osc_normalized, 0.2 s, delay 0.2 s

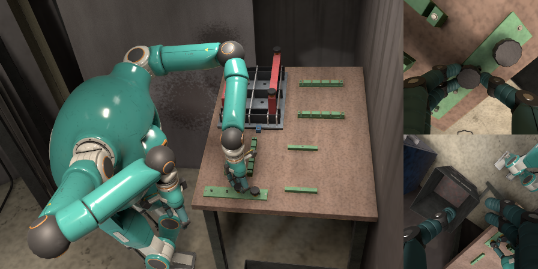R 310 -322 259, 0 0 -100, -68 73 0, 39, tips 0 -29 146, 12 27 147, -12 27 147. L 421 -27 37, 1 0 -100, 64 -77 0, 23, tips 0 20 145, 12 -20 147, -12 -21 147. Base. Camera 652 -992 1267, -23 68 -69, 97 18 -14

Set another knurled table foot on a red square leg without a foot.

[0.000, 0.000, 0.000, 0.000, 0.000, 0.000, 0.37, 0.000, 0.000, 0.000, 0.000, 0.000, 0.000, 0.000, 0.000, 0.000, -0.001, 0.000, 0.102, 0.000, 0.000, 0.000, 0.86, 0.000, 0.000, 0.000, 0.000, 0.000, 0.000, 0.000, 0.000, 0.000, 0.000, 0.000, 0.000]
